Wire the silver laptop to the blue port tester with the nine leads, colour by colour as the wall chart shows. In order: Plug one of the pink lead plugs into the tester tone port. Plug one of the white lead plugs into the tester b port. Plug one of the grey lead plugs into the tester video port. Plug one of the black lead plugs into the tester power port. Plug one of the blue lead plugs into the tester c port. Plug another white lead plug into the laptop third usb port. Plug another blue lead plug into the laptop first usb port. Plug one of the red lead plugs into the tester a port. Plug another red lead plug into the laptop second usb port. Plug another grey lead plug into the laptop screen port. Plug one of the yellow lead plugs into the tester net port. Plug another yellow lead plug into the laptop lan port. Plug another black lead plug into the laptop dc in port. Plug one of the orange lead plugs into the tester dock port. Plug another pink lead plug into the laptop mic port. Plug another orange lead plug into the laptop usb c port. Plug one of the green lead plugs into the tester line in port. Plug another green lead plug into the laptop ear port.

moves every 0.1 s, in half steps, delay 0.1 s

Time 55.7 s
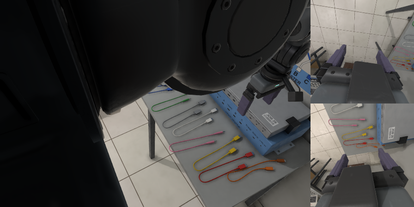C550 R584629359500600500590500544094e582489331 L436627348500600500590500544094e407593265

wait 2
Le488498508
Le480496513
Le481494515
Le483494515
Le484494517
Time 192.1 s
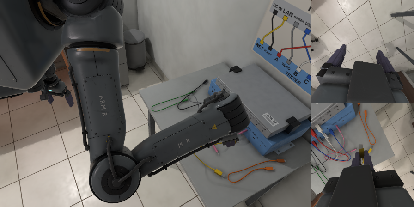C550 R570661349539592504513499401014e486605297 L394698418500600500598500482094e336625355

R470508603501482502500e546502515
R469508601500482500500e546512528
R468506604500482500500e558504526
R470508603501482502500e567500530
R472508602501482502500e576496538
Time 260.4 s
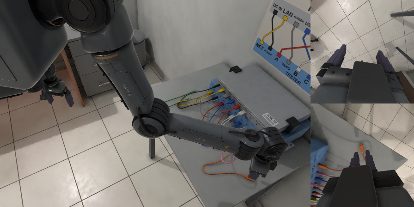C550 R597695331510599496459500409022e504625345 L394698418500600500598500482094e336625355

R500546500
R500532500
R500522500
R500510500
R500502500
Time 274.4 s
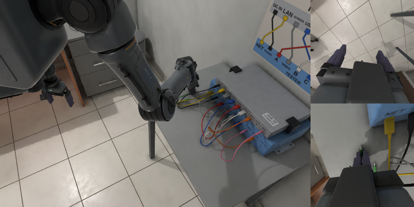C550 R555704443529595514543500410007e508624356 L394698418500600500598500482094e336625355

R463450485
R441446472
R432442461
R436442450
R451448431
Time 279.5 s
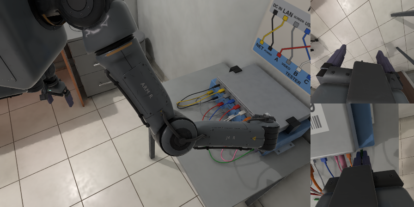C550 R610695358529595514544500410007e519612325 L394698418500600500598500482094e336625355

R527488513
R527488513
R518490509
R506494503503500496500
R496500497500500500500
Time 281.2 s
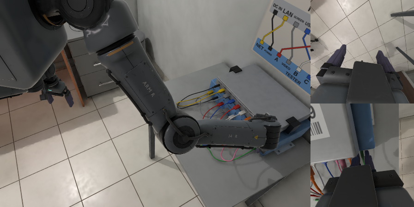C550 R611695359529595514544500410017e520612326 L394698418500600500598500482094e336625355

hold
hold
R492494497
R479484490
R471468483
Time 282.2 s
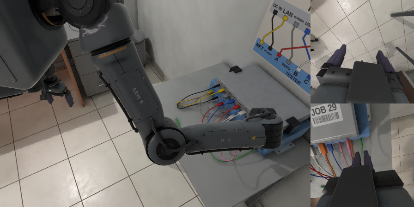C550 R603680355529595514543500410013e512613320 L394698418500600500598500482094e336625355

R480474513499488503500
R471484517497478504500
R460490523495472503500e497492486
R450496530495468503500e497482468
R444500531495466503500e500472457
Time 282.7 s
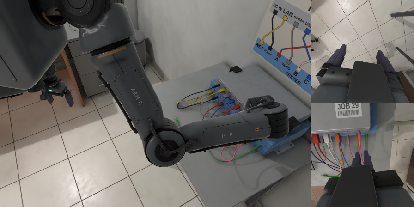C550 R596672359526595516557498418013e511613318 L394698418500600500598500482094e336625355

R443500529495466503500e506466454
R441502530495466503500e511460456
R442502532496464505500e517456460
R442500532496464505500e523456466
R442500532495466503500e521464476
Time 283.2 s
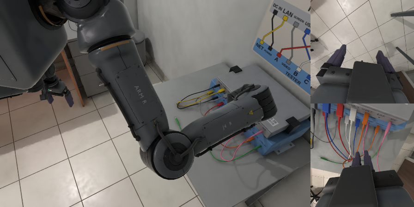C550 R580672368518597517581496441013e513603306 L394698418500600500598500482094e336625355

R441500530495466503500e522464482
R441500530496466505500e521470489
R441500530496466505500e515486499
R441502530495466503500e513496504
R441502530495464503500e522486504
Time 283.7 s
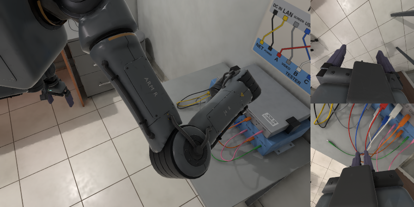C550 R564672376510598517596495471013e519595302 L394698418500600500598500482094e336625355

R444500531495464503500e537470506
R446498530495466503500e535476511
R443500529496466505500e527492518
R443500529496466505500e533488521
R444500527495468503500e547472525
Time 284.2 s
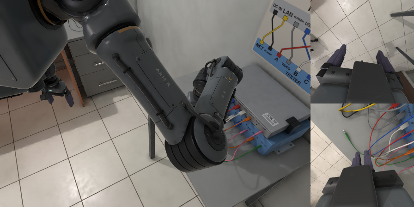C550 R547672385502599514600497505013e527590306 L394698418500600500598500482094e336625355

R452500525496472502500e541478526
R461500520496476502500e532486526
R472500515496482502500e531484525
R482498509498490501500e527480518
R491500505501494502500e514486511
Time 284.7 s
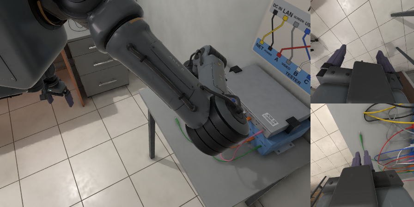C550 R535673391498600510595499530013e537585313 L394698418500600500598500482094e336625355

hold
R498500501500500500500
hold
hold
hold
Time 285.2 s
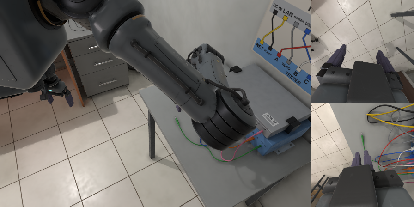C550 R534673391497600510595500532013e539583314 L394698418500600500598500482094e336625355

R501520506500500500504
R500542513500502500500
R497564520498504501500
R497582524
R498586521500502500500
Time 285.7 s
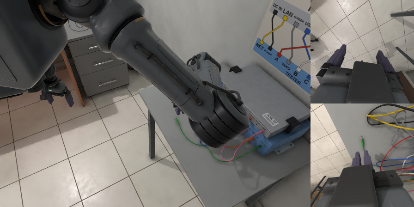C550 R533684395497600509595500531017e539588318 L394698418500600500598500482094e336625355

R497582513
R498568505
R500552500
R500536500
R500522500
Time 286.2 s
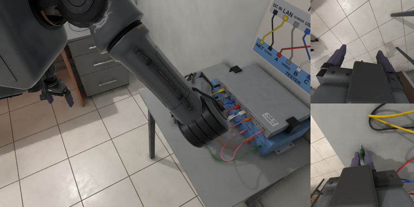C550 R533703397497600508595501530017e533599324 L394698418500600500598500482094e336625355

R500510500
R500504500
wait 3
R500504500500502500483
hold
R500504500500500500500
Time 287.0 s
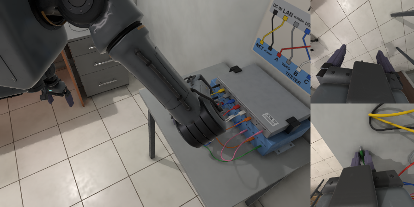C550 R533705397497600509596500529017e532600324 L394698418500600500598500482094e336625355

hold
hold
hold
R499494498
R499480498
R502470495500504500500
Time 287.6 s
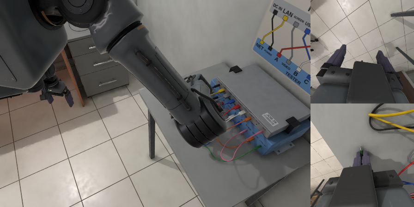C550 R533704397497600509596500530008e532600324 L394698418500600500598500482094e336625355

R505472493500510500500
R504474487500518500500
R505468479500528500500
R507464474500534500500
R510464472500536500500
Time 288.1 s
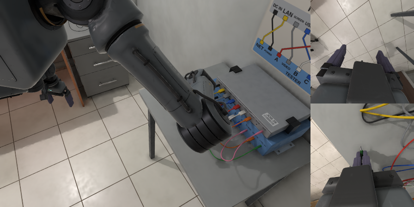C550 R534695393499600509599500512008e533596319 L394698418500600500598500482094e336625355

R510464472500536500500
R512466471500536500500
R515470468500536500500
R517472467500534500500
R519474468500534500500
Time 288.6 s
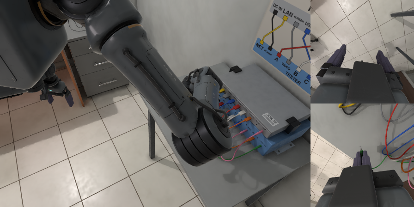C550 R538685385502600509597500477008e530591309 L394698418500600500598500482094e336625355

R523478466500536500500
R525480465500536500500
R524480463498536501500
R525480462500536500500
R525480462500536500500
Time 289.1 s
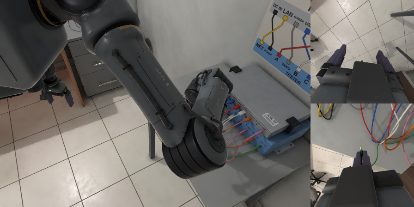C550 R544679375505600508584500445008e525588301 L394698418500600500598500482094e336625355

R525482462500536500500
R527482466499536498500
R528482467499536498500
R528484472500534500500
R528486476500532500500
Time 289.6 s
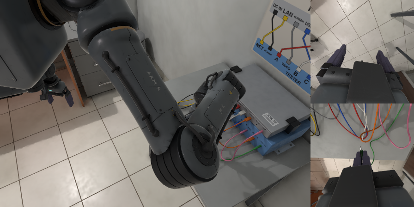C550 R552674365508600506560500420008e520586296 L394698418500600500598500482094e336625355

R527488482498528501500
R533490485498520501500
R552490487
R572490492500502500500
R590490501
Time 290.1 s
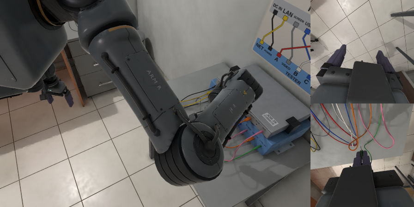C550 R563671361508600504544500410008e521585296 L394698418500600500598500482094e336625355

R599494512
R596498520
R590502526
R582506532
R567516530
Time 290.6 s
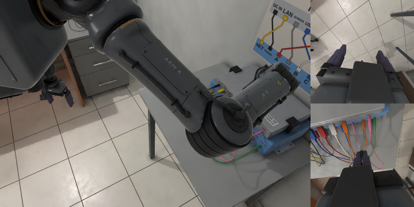C550 R589670366508600504544500410008e536582309 L394698418500600500598500482094e336625355

R548528523
R529532512
R512526505
R504516503
hold
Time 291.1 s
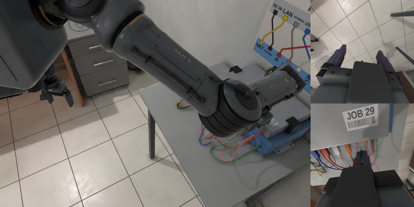C550 R599677370508600504544500410008e543583320 L394698418500600500598500482094e336625355

R500502500
hold
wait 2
R505500502
R511500503
R512500505
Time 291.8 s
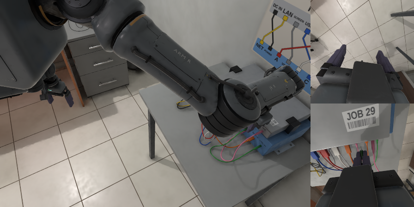C550 R599678371508600504544500410008e543583321 L394698418500600500598500482094e336625355

R509500504
R506500503
R505500502
R506500503
R505500504
